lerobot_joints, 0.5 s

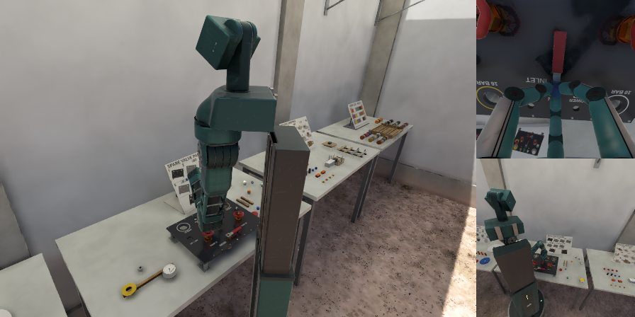R joints 70 12 96 -42 -104 -102, 140 -365 102, 0 -1 -100, 94 35 0, 11, tips 0 -14 152, 13 7 151, -11 6 151. Torso joints 796. Base. Camera 24 683 899, -1 -91 -42, -100 -1 4
{"j1.pos": 69.6, "j2.pos": 11.8, "j3.pos": 96.4, "j4.pos": -41.5, "j5.pos": -103.7, "j6.pos": -101.7, "grip.pos": 7, "thumb_x.pos": 0.0, "thumb_y.pos": -14.0, "thumb_z.pos": 151.7, "index_x.pos": 12.7, "index_y.pos": 7.3, "index_z.pos": 151.0, "middle_x.pos": -11.1, "middle_y.pos": 6.4, "middle_z.pos": 151.0, "t1.pos": 795.9, "forward.pos": 0.0, "left.pos": 0.0, "turn_left.pos": 0.0}

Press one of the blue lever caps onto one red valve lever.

{"j1.pos": 69.6, "j2.pos": 11.7, "j3.pos": 97.5, "j4.pos": -41.5, "j5.pos": -104.5, "j6.pos": -102.4, "grip.pos": 2, "thumb_x.pos": 0.0, "thumb_y.pos": 5.0, "thumb_z.pos": 141.7, "index_x.pos": -10.8, "index_y.pos": -6.1, "index_z.pos": 135.7, "middle_x.pos": 11.4, "middle_y.pos": -6.6, "middle_z.pos": 135.6, "t1.pos": 796.0, "forward.pos": -0.1, "left.pos": 0.0, "turn_left.pos": 0.0}
